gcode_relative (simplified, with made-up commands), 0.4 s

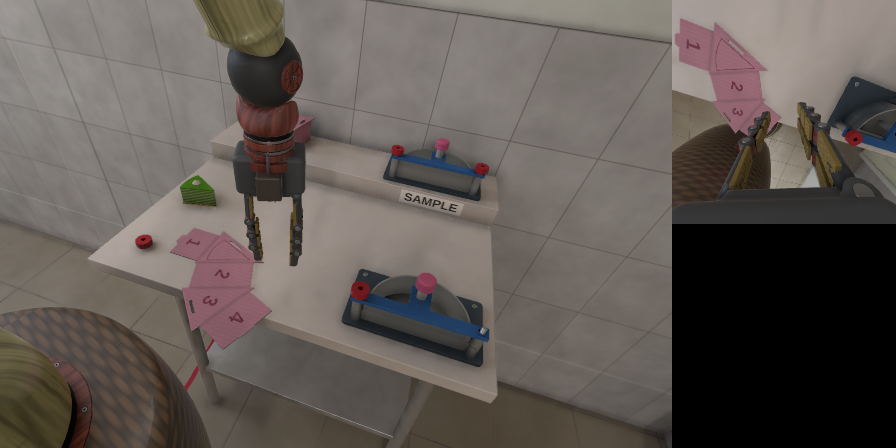R 413 -2 111, 1 -1 -100, 62 -78 1, 44. Camera 111 -290 515, 66 39 -64, 57 -82 8

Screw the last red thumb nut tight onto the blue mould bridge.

G91 G1 X-21.4 Y77.5 Z-10.3 A0.2 B0.3 C24.8 S44.3
